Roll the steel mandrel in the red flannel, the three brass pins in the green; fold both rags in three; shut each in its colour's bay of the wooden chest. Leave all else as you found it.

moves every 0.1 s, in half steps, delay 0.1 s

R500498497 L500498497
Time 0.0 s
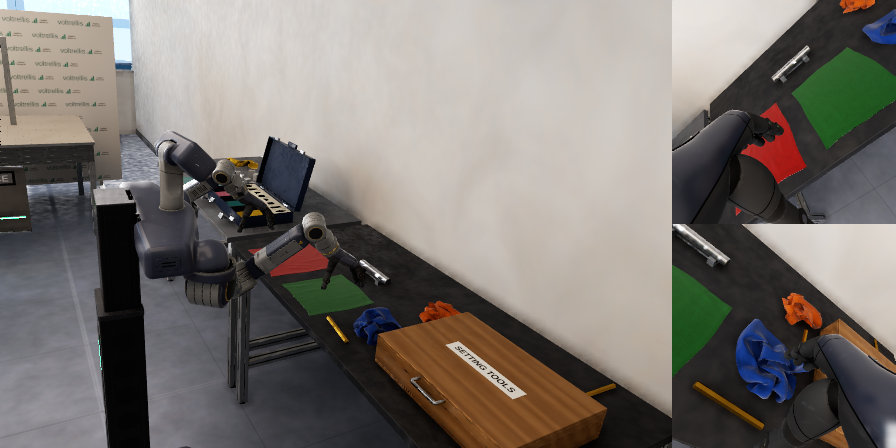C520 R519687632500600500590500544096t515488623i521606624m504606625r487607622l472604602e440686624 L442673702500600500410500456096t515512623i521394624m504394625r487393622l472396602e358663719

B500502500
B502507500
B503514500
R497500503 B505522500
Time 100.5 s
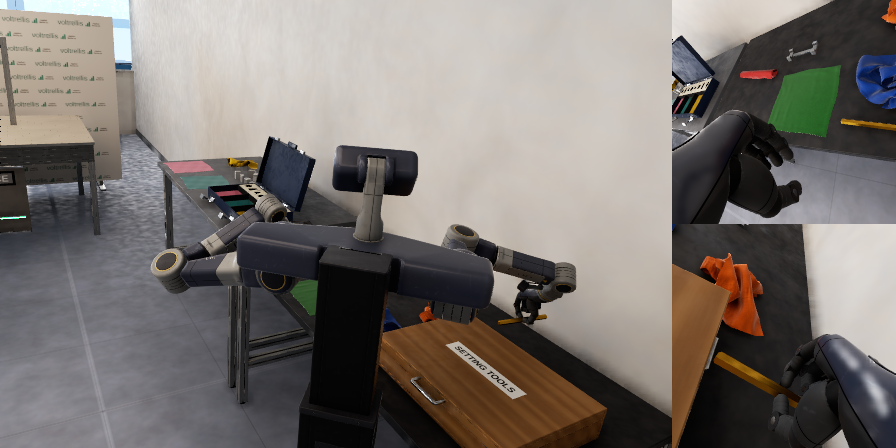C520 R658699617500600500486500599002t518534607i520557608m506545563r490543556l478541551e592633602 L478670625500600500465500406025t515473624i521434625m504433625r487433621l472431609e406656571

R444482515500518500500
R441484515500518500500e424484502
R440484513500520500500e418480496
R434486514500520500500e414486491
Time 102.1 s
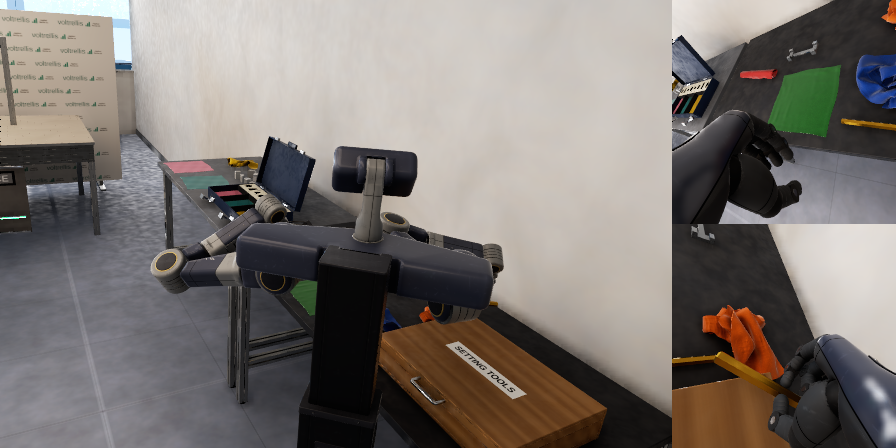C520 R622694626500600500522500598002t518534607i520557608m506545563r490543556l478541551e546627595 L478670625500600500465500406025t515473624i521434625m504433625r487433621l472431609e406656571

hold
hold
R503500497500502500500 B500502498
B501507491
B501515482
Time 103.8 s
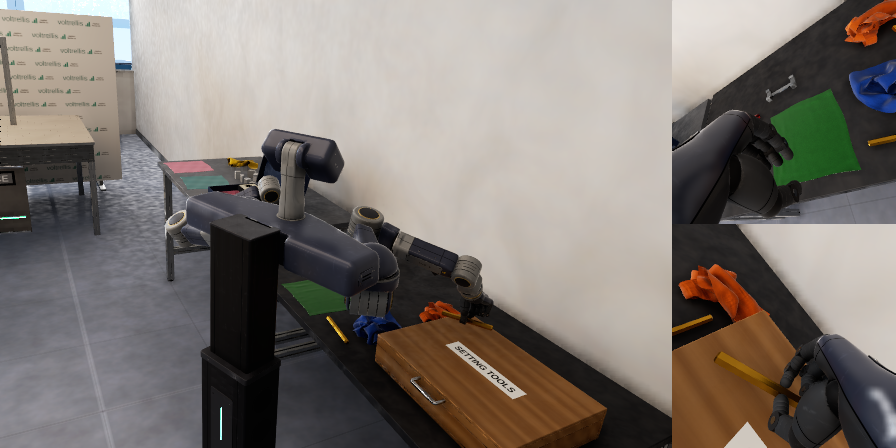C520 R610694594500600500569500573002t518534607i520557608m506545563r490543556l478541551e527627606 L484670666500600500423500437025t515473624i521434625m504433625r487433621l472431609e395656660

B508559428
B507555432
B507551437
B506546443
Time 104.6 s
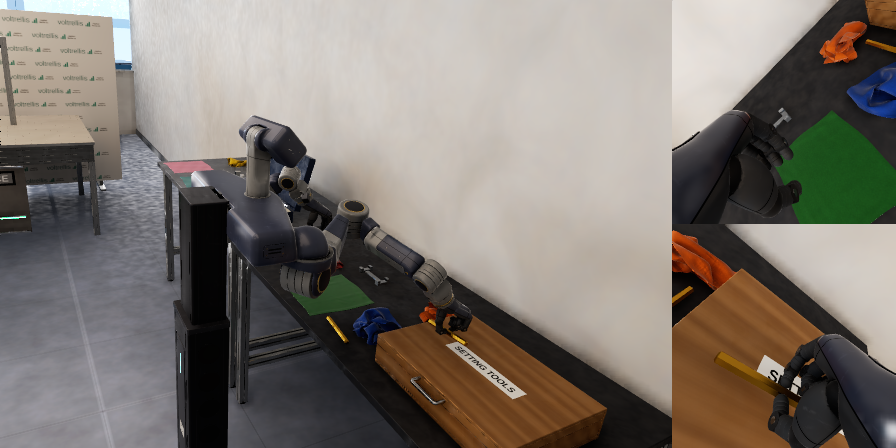C520 R592694578500600500590500544002t518534607i520557608m506545563r490543556l478541551e520627617 L500670690500600500405500469025t515473624i521434625m504433625r487433621l472431609e414655713

B500512485
hold
hold
hold
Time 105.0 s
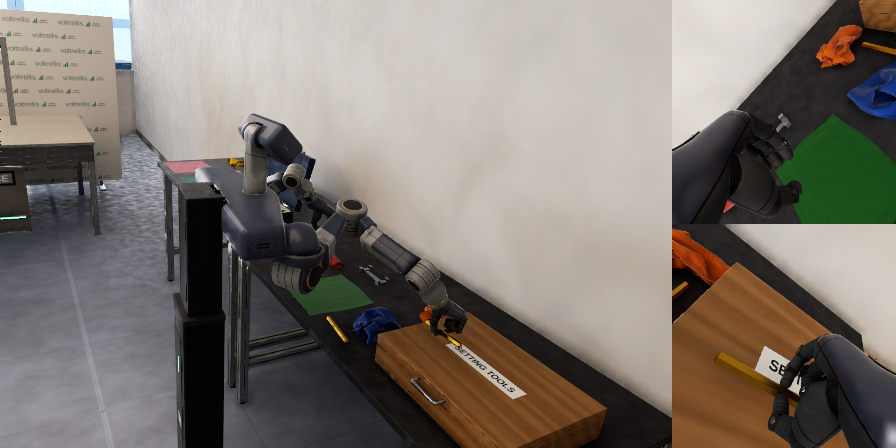C520 R590694576500600500592500540002t518534607i520557608m506545563r490543556l478541551e520627618 L503670692500600500404500472025t515473624i521434625m504433625r487433621l472431609e416655717

hold
hold
hold
hold
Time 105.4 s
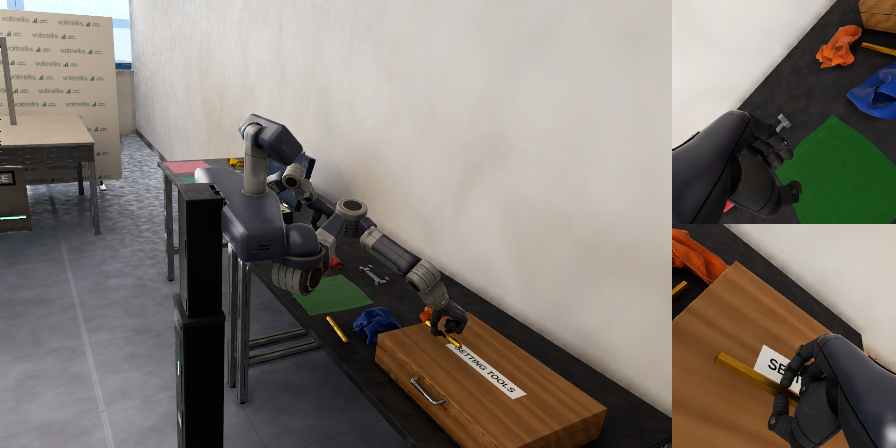C520 R590694576500600500591500540002t518534607i520557608m506545563r490543556l478541551e519627618 L503670692500600500404500472025t515473624i521434625m504433625r487433621l472431609e416656716

hold
hold
Lt500501501i500497501m500501500
Lt500510502i499487503m500510494r500506497l501502500
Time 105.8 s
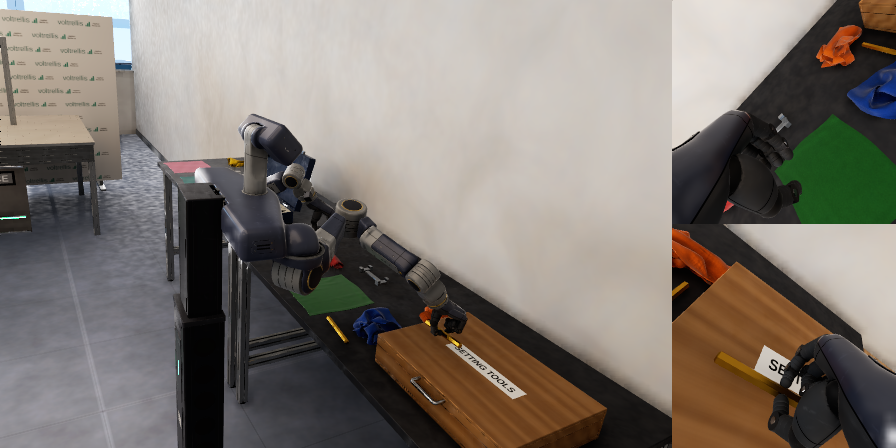C520 R590694576500600500591500540002t518534607i520557608m506545563r490543556l478541551e519627618 L503670691500600500404500472025t515473624i521434625m504433625r487433621l472431609e416656717

Lt500524502i497473502m501519476r501519484l504515494
Lt500533499i495470499m502520461r502527464l507529477
Lt500529497i495474495m502511460r503521455l506528458
Lt500518497i497485496m501505476r501508462l502514459
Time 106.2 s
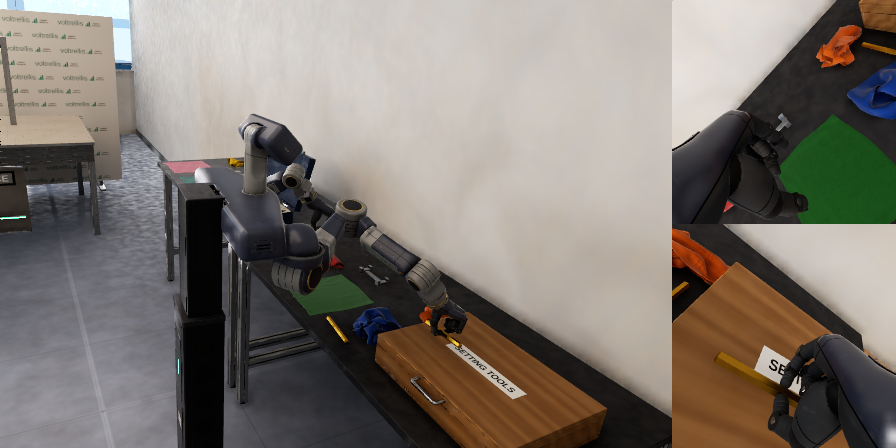C520 R590694576500600500591500540002t518534607i520557608m506545563r490543556l478541551e519627618 L503670692500600500404500472055t515499626i517405627m505454594r489457596l478454596e416656716

Ll500503476
Lt500503499m500501495r500498494l500499492
Li500501500m500500496r500499498l500499496
L505498494500502500500t500492501i499509502
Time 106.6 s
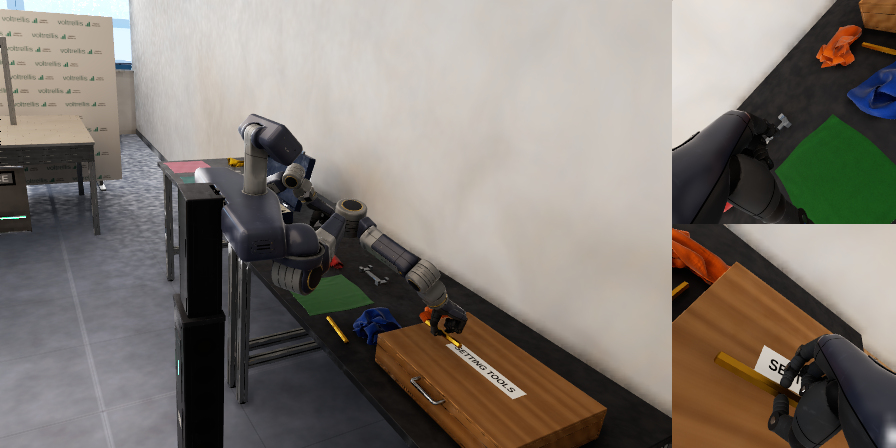C520 R590694576500600500591500540002t518534607i520557608m506545563r490543556l478541551e519627618 L503670691500600500404500472071t515512623i515394624m506457576r490460568l479462563e416656717

L515498489500508500500t500485501i499511502
Rt501507497i501492495 L527500481500514500500t500484498i500516496
L538502475500520500500t500487493i500512494l501500500
L545502473500522500500t500488485i500512487
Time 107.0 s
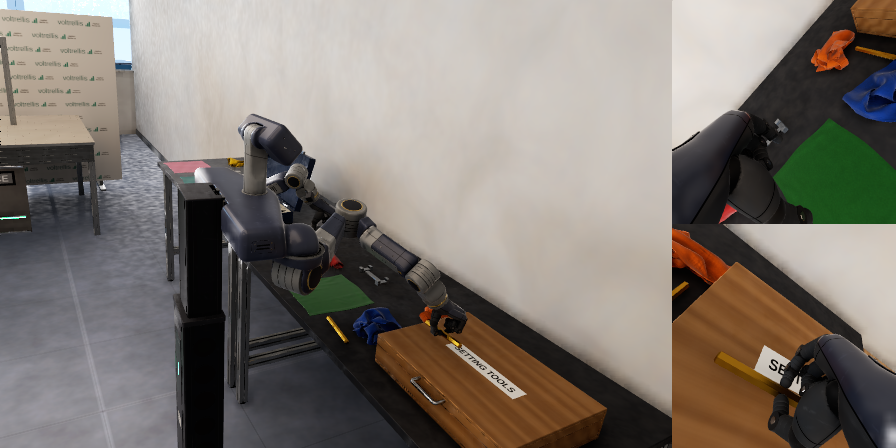C520 R590694576500600500591500540002t519534607i520557608m506545563r490543556l478541551e519627618 L507670689500600500402500480048t515496623i515410624m506457574r490459566l478461560e423655719

L547502472501524499500t501490485i501511486
L545504470501524499500t501488489i501511489
L545506470500522500500t502488495i502510495
L545506470500522500500t501490498i501509498e549496509
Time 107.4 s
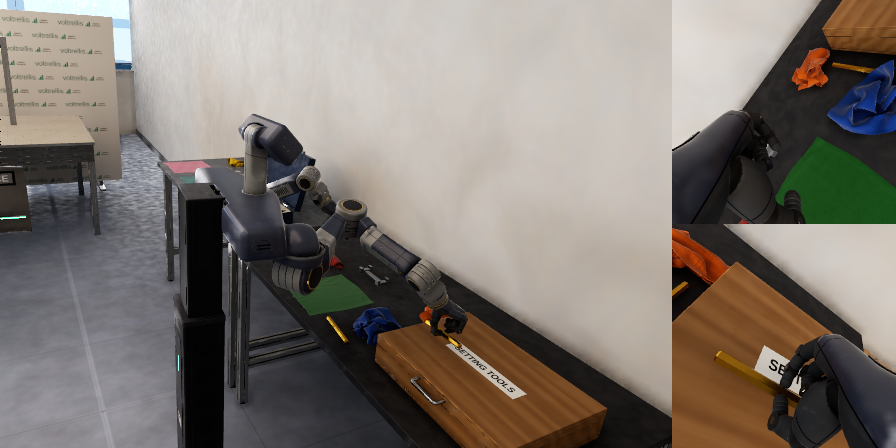C520 R590694576500600500591500540002t519534607i520557608m506545563r490543556l478541551e519627618 L518672683500600500400500498027t516482607i516425608m506457574r490459566l479461560e435655721

L545506470500524500500t501497499i501505499e548496506
L545506470500524497500i501504500e551502500
L548508470500522497500i500502500e552504498
L547510472500522500500t500499500e552502498
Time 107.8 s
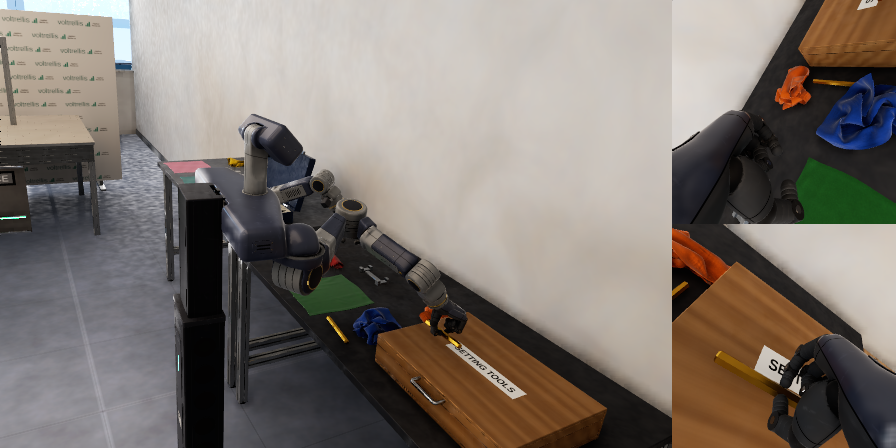C520 R590694576500600500591500540002t519534607i520557608m506545563r490543556l478541551e519627618 L528673677500600500401500515018t517477606i517432608m506457574r490459566l479461560e446654722

L545510470500524500500t500496500
L545510470499524499500t500497500i501504499m500500499r500500499l500500499
L546510469500522497500t500498500i500501500m500499500l500501500
L546512469501522499500t500498499i501504499m500500499l500500499
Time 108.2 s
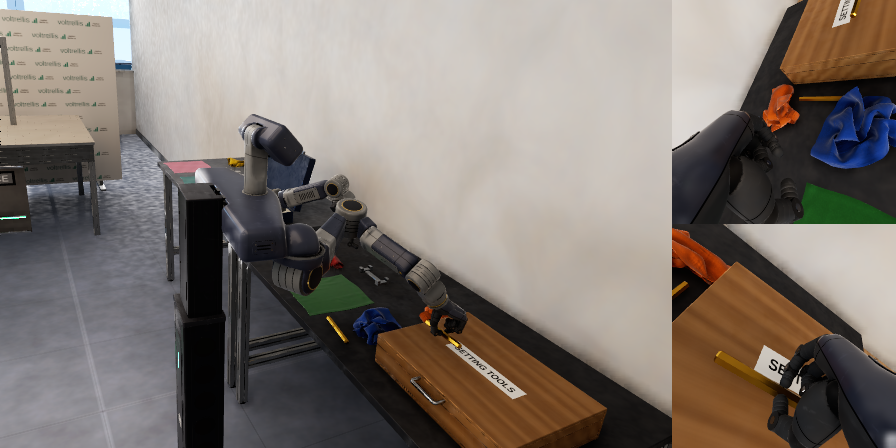C520 R590694576500600500591500540002t519534607i520557608m506545563r490543556l478541551e519627618 L539676671500600500406500533014t517474606i518434607m506457574r490459566l479461559e457655721

L546512469500524500500t500499500i500498500m500500501l500500501
L546512469500524500500
L545512470501522499500t500501501i499498501e549498484
L545514470499522499500e549498482
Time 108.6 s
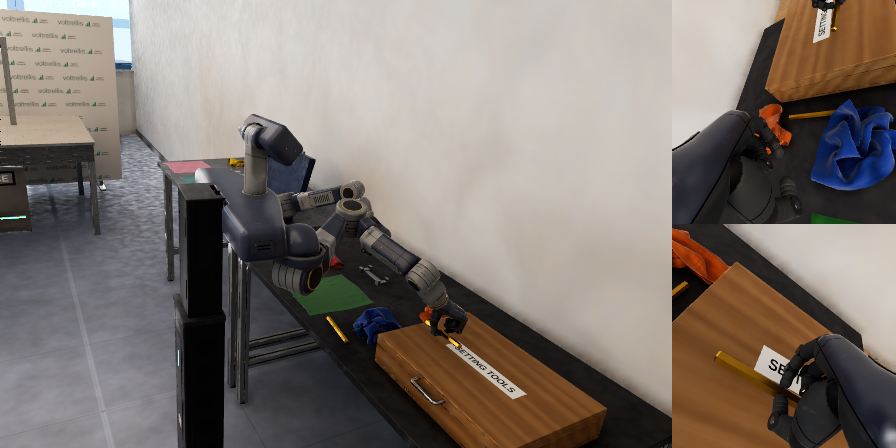C520 R591694576500600500591500540002t519534607i520557608m506545563r490543556l478541551e519627618 L550679665499600500413499549013t517472606i518433607m506457574r490460566l478461560e469656717

L546516469499522499500
L546518469501522499500
L546520469501524499500
L546524469499524499500
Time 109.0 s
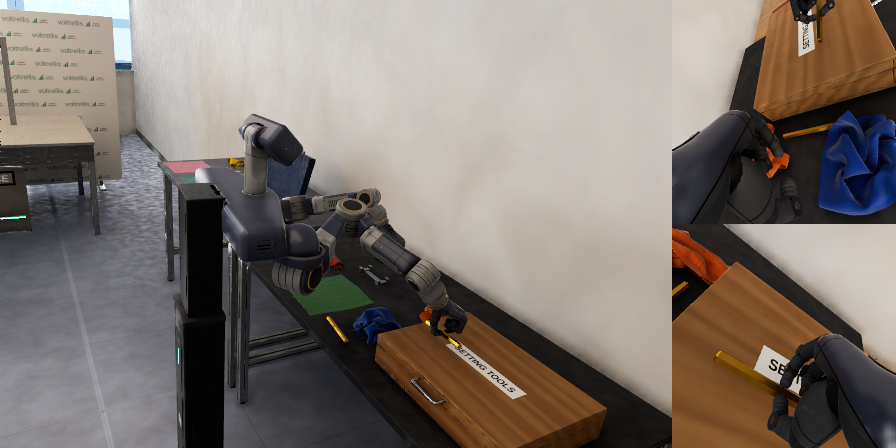C520 R590694576500600500592500540002t519534607i520557608m506545563r490543556l478541551e519627618 L561683659500600501423499564014t517473607i517433608m506457575r490460566l478461560e480656712

L546524469499522499500
L546526469501522499500
L548528467501522499500
L548528467500522500500
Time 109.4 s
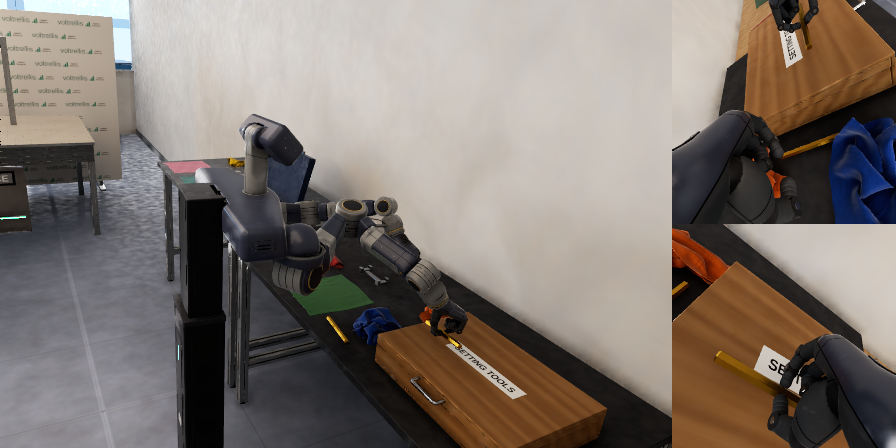C520 R591694576500600500591500540002t519534607i520557608m506545563r490543556l478541551e519627618 L572689652500600500436499577014t517473607i517433608m506457575r490460566l478461560e491658703

L546528469500524500500e547496453
L538526472500520497500
L530520478500514497500
L516510488500508500500
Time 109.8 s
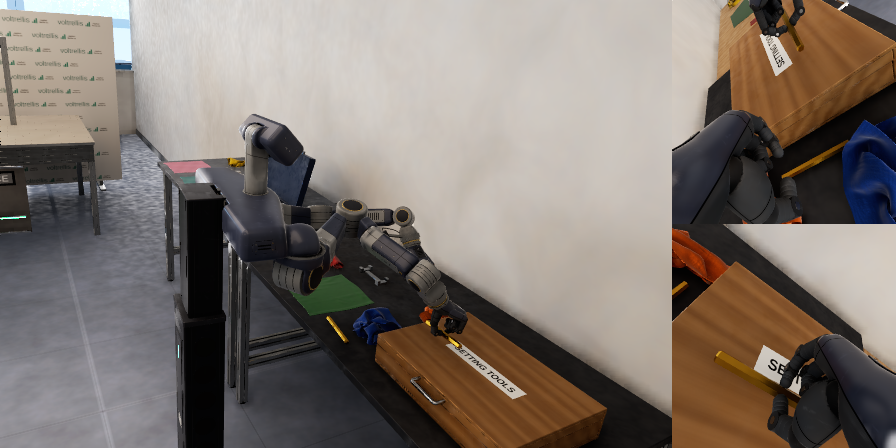C520 R591694576500600500592500540002t519534607i520557608m506545563r490543556l478541551e519627618 L581695646500600500449500586014t517473607i517433608m506457575r490460566l478461560e500658694

L504502496500504500500
hold
hold
hold
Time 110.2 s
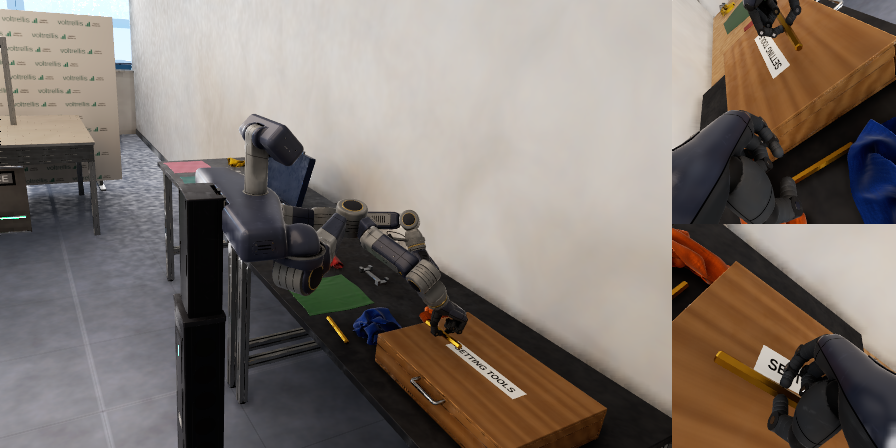C520 R590694576500600500591500540002t519534607i520557608m506545563r490543556l478541551e519627618 L583696645500600500452500587014t517473607i517433608m506457575r490460566l478461560e501658693

hold
L499500501
hold
hold
hold
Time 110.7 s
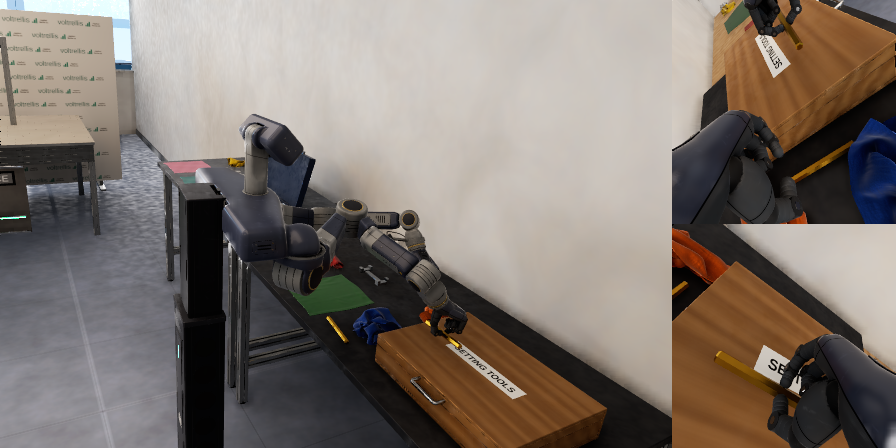C520 R591694576500600500591500540002t519534607i520557608m506545563r490543556l478541551e519627618 L583697645500600500451500587014t517473607i517433608m506457575r490460566l478461560e501658693

L502506494
L508516485
L513528479
L516536476
L516538476
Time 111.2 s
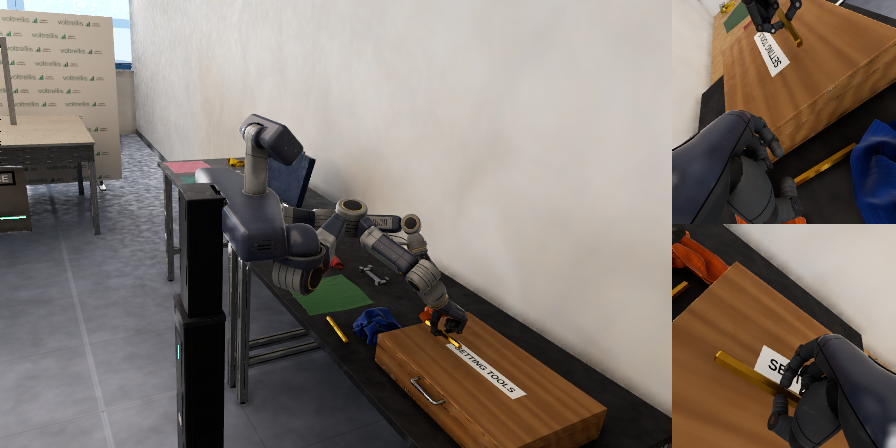C520 R591694576500600500591500540002t519534607i520557608m506545563r490543556l478541551e519627618 L586701642499600500451500587014t517473607i517433608m506457575r490460566l478461560e504660688

L513540479
L508542485
L504542490
L501544496e501514487
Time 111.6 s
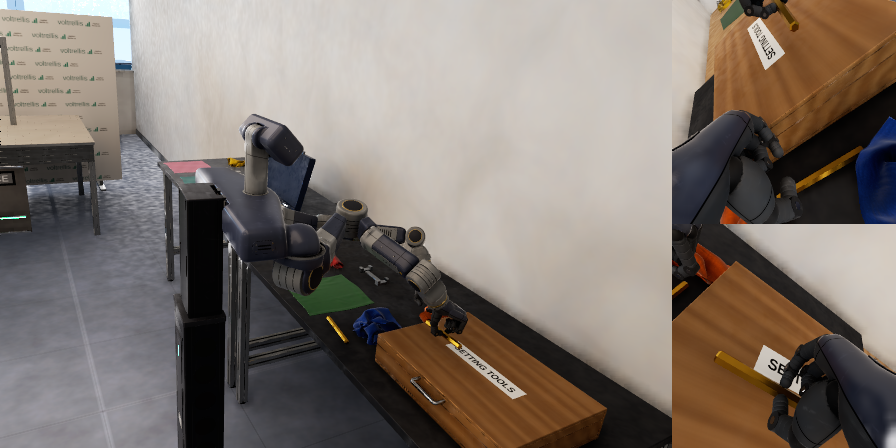C520 R591694576500600500591500540002t519534607i520557608m506545563r490543556l478541551e519627618 L589711638499600500451500587014t517473607i517433608m506457575r490460566l478461560e505664684

L500546494e499512489
L500548497
L497548497
L499548499
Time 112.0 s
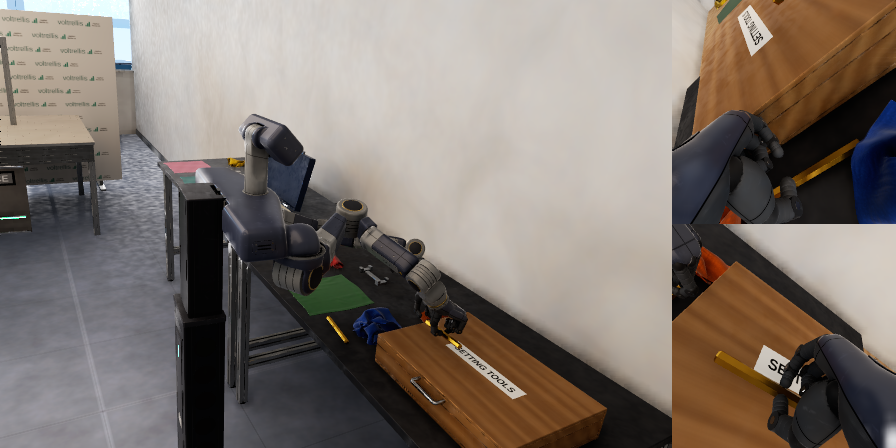C520 R591694576500600500591500540002t519534607i520557608m506545563r490543556l478541551e519627618 L589722637499600500451500587014t517473607i517433608m506457575r490460566l478461560e505667681

L497546500
L497536500
L496526499
hold
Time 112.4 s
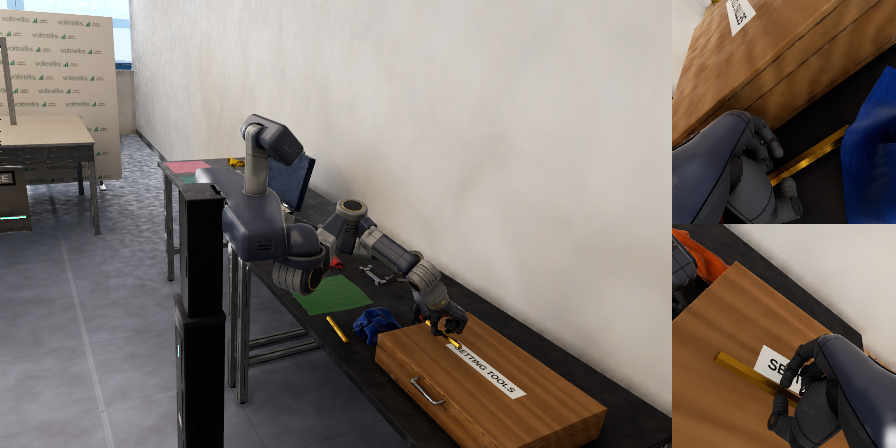C520 R591694576500600500591500540002t519534607i520557608m506545563r490543556l478541551e519627618 L589731637499600500451500587014t517473607i517433608m506457575r490460566l478461560e505671678

L497502500
hold
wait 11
Lt500495500i500505500
hold
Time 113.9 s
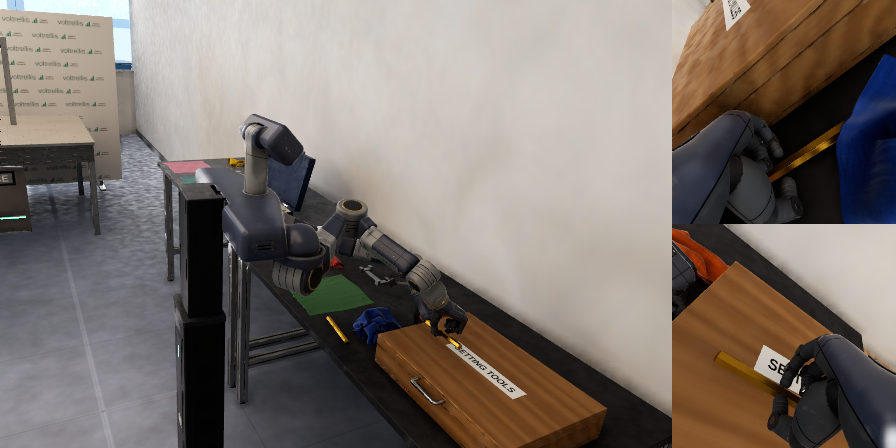C520 R591694576500600500591500540002t519534607i520557608m506545563r490543556l478541551e519627618 L589732637500600500451500587013t517473607i517434608m506457575r490460566l478461560e505671678

Li501505500
Li501506500
Lt500499500
Lt500499500i500506500
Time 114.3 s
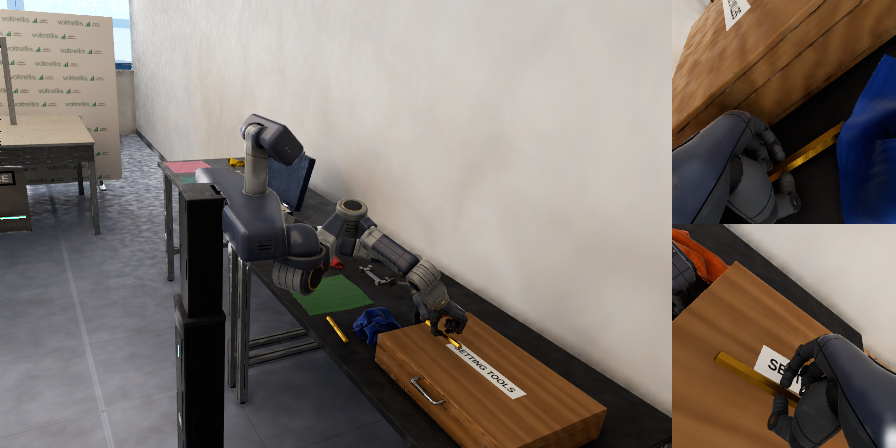C520 R591694576500600500591500540002t519534607i520557608m506545563r490543556l478541551e519627618 L589732637500600500451500587005t517468607i518440608m506457574r490460566l478461560e505671678

Lt500497500i500500499
Lt500496500
Lt500500499i500502499l500500499
Lt501498498i501505498m500500498r500500499l501500498
Li501507498m500500497r500500497l501500497
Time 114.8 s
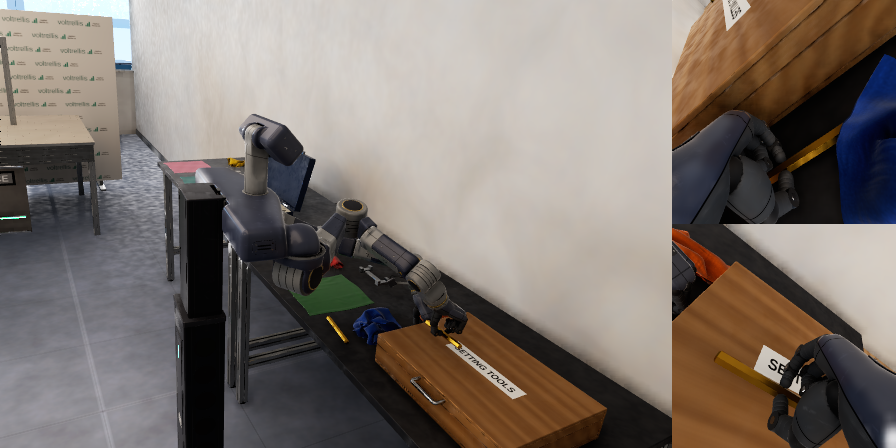C520 R591694576500600500591500540002t519534607i520557608m506545563r490543556l478541551e519627618 L589732637500600500451500587003t517467606i518442608m506457574r490460565l478461559e505671678

Lt501496498m500500497
Lm500500497r500500497l501500497
Lm500500497r500500497
Lm500500497l501500498
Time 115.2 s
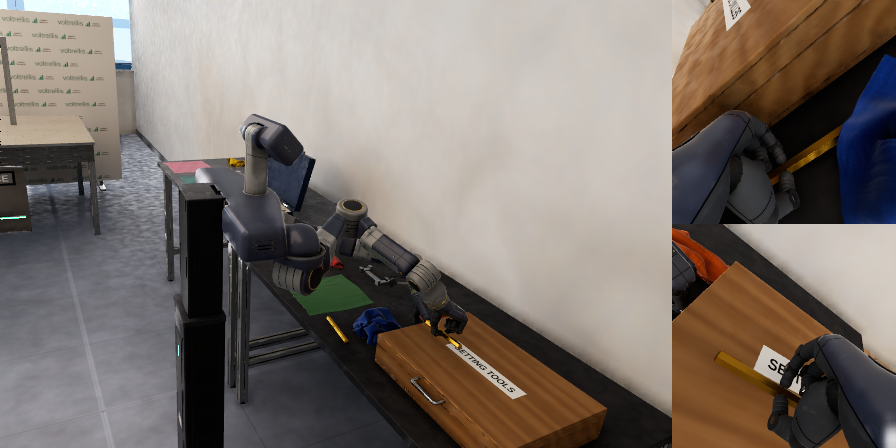C520 R591694576500600500591500540002t519534607i520557608m506545563r490543556l478541551e519627618 L589732637500600500451500587002t518467607i518443608m506456570r490460562l479461556e505671678

Lm500500497r500500497l500500498
hold
Lt500496498m500500497r500499497l500500498
hold
Lm500500497r500499498l500499498
hold
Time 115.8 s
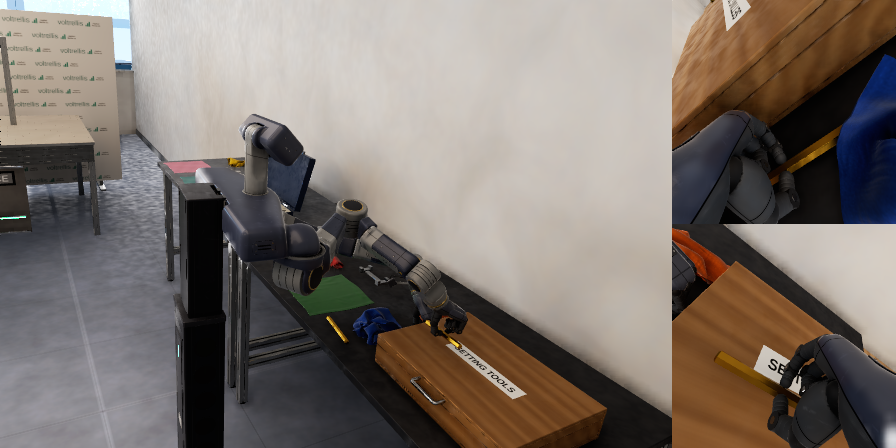C520 R591694576500600500591500540002t519534607i520557608m506545563r490543556l478541551e519627618 L589732637500600500451500587002t518467607i518443608m506456565r490459558l479461553e505671678

hold
Lm500499498r499499499l500499499
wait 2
L497492500t500495497i501507496r500499499l500499499
L497486500t500494497
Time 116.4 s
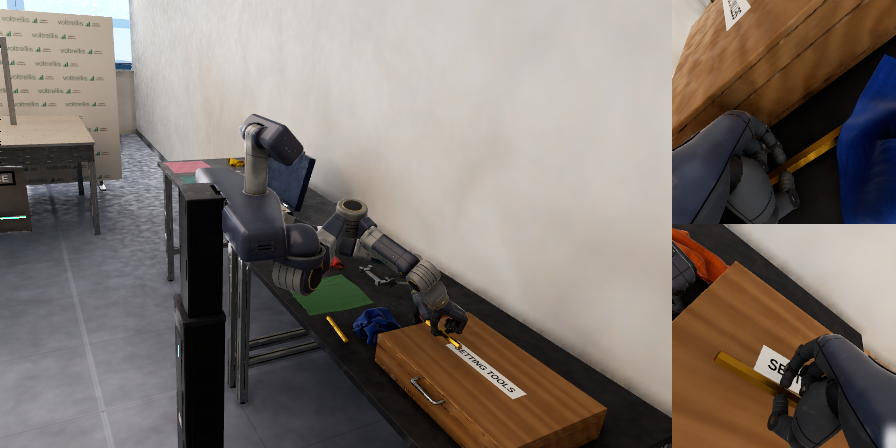C520 R591694576500600500591500540002t519534607i520557608m506545563r490543556l478541551e519627618 L589732637499600500451500587003t518467607i518443608m506455563r490458556l478459551e505671678

L497480500
L496478499r500499500
L496478499
L497480500
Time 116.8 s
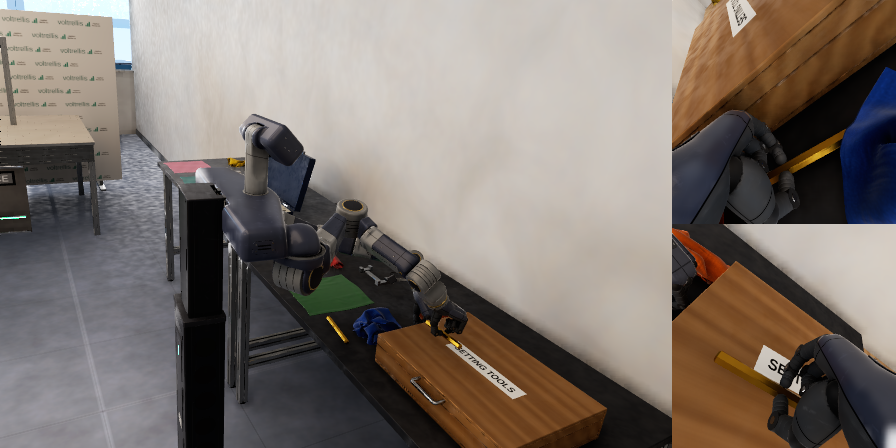C520 R591694576500600500591500540002t519534607i520557608m506545563r490543556l478541551e519627618 L589729637500600500451500587003t518467607i518443608m506455563r490457556l478458551e505670679

L497480500
L497480500
L496480502
L494482500
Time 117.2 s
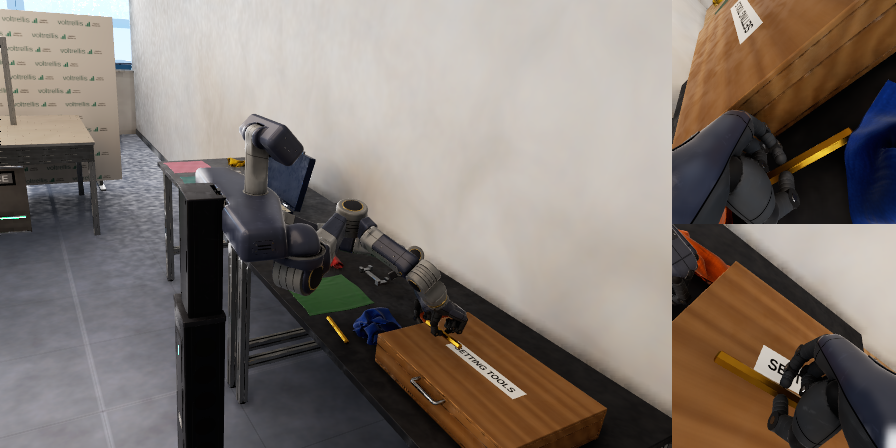C520 R591694576500600500591500540002t519534607i520557608m506545563r490543556l478541551e519627618 L589724638500600500451500587003t518467607i518443608m506455563r490457556l478458551e505669681

L496488499
hold
hold
hold
L499480499
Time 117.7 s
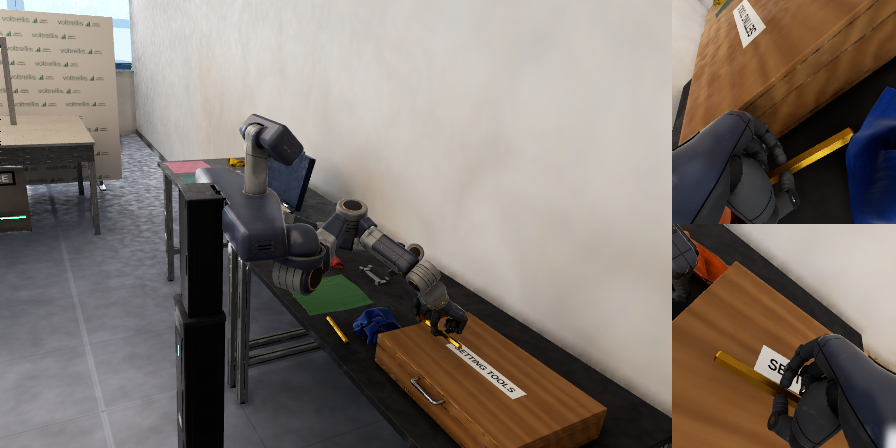C520 R591694576500600500591500540002t519534607i520557608m506545563r490543556l478541551e519627618 L589723638500600500451500587003t518467607i518443608m506455563r490457556l478458551e505668681

L499460501
L499440504
L498432506e501468514
L496438507501498499500e502470515
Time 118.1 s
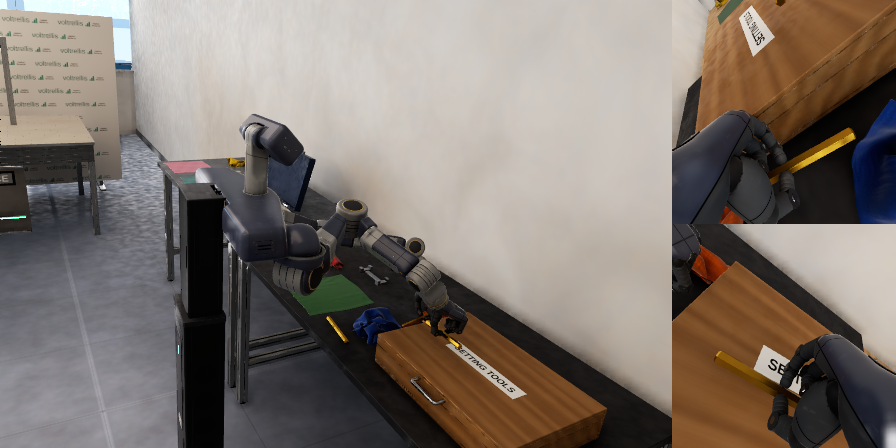C520 R591694576500600500591500540002t519534607i520557608m506545563r490543556l478541551e519627618 L589714638500600500451500587003t518467607i518443608m506455563r490457556l478458551e505663684

L493450507500494500500e497478516
L485460514500486500500
L474466523500476500500
Rt501508496i500493495 L464472532500472500500
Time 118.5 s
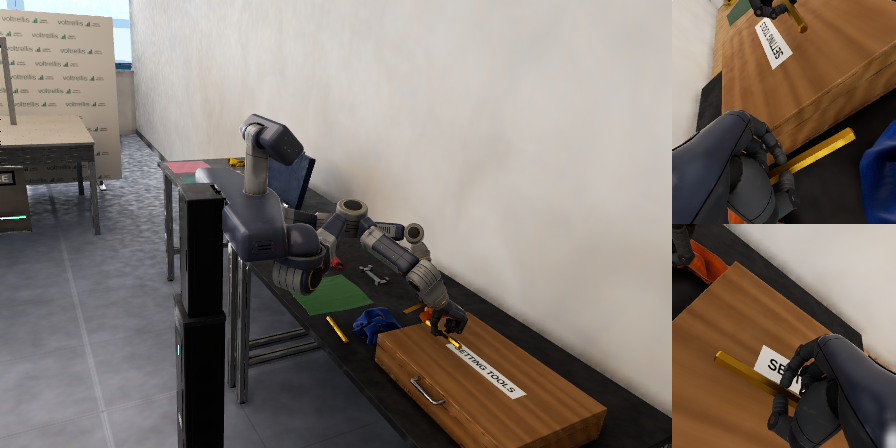C520 R591694576500600500591500540002t519534607i520557608m506545563r490543556l478541551e519627618 L588704641500600501445500583003t518467607i518443608m506455563r490457556l478458551e502661691

L454474539497472500500
L447476544497472500500
L445480547500472500500e441502554
L446486546501472501500e445498547
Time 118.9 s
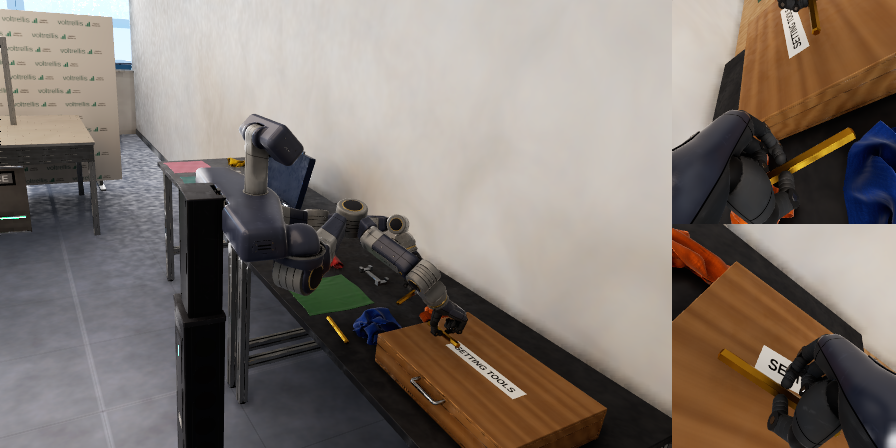C520 R591694576500600500591500540002t519534607i518557608m506545563r490543556l478541551e519627618 L578699650501600500428501569003t518467607i518443608m506455563r490457556l478458551e489662703

L450492544500472503500e447502538
L454496539499472501500e448506531
L457498539500472500500
L458496538500472500500
